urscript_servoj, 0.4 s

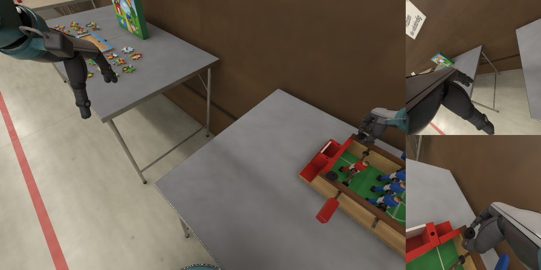R joints 102 68 -115 85 64 -39 50, 574 -482 99, -1 0 -100, 96 -26 -1, 19, tips 16 23 124, 16 70 125, 6 44 74. L joints 86 59 -49 131 71 -103 61, 447 244 319, -3 0 -100, -100 0 3, 96, tips 15 12 123, 21 -106 124, 4 -106 125. Torso joints 267. Base. Camera 160 6 556, 63 5 -77, 8 -100 0
servoj([1.7805, 1.1873, -2.0116, 1.4789, 1.1119, -0.6833, 0.8647]) # right
rq_move(204) # right
set_thumb([0.016, 0.023, 0.124]) # right
set_index([0.016, 0.070, 0.125]) # right
set_middle([0.006, 0.044, 0.074]) # right
servoj([1.5025, 1.0235, -0.8501, 2.2868, 1.2315, -1.7935, 1.0705]) # left
rq_move(0) # left
set_thumb([0.015, 0.012, 0.123]) # left
set_index([0.021, -0.106, 0.124]) # left
set_middle([0.004, -0.106, 0.125]) # left
set_torso([0.267])
set_base([0.000, 0.000, 0.0000])

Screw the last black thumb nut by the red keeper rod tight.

servoj([1.7204, 1.1944, -1.9377, 1.2941, 1.8185, -0.5695, -0.2243]) # right
rq_move(205) # right
set_index([0.015, 0.070, 0.125]) # right
servoj([1.5077, 1.0219, -0.8484, 2.2856, 1.2351, -1.7979, 1.0703]) # left
set_torso([0.265])
